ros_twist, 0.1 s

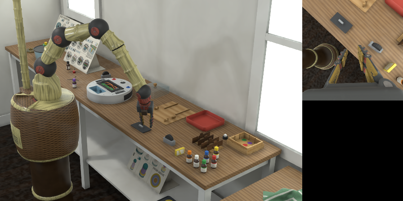R 491 -367 148, 28 32 -91, 75 -66 0, 37. Base. Camera -812 -2365 1400, 50 75 -42, 83 -55 0

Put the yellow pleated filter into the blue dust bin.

twist: {linear: {x: 0.071, y: -0.135, z: -0.008}, angular: {x: 0.25, y: -0.27, z: -0.59}}
gripper: {position: 0.037}
cmd_vel: {linear: {x: 0.000, y: 0.000}, angular: {z: 0.00}}
